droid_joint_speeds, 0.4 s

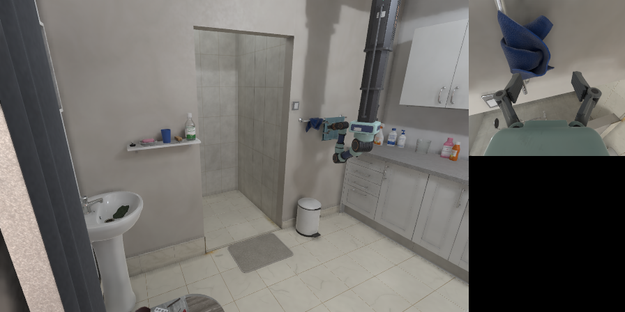R joints -48 49 135 21 -109 91, 290 435 1214, 36 90 -26, -9 -24 -97, 87. Torso joints 129. Base. Camera -1948 -465 1630, 69 66 -30, 69 -73 0

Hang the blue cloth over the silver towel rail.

[0.08, -0.06, 0.22, 0.10, -0.09, 0.08, 0.00, 0.000, 0.000, 0.000, 0.000]
